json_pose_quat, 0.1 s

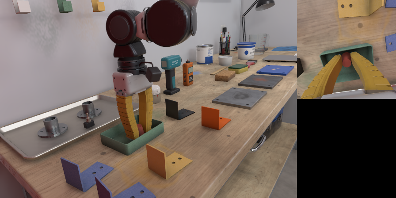R 249 458 17, 0 0 -100, -72 70 0, 23. Camera -253 440 279, 95 -3 -32, -6 -99 -8
{"arm": {"position": [0.249, 0.458, 0.017], "rotation": [0.000, 0.390, -0.921, 0.000], "gripper": 0.023}}

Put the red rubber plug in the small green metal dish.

{"arm": {"position": [0.249, 0.458, 0.015], "rotation": [0.001, 0.390, -0.921, 0.000], "gripper": 0.055}}
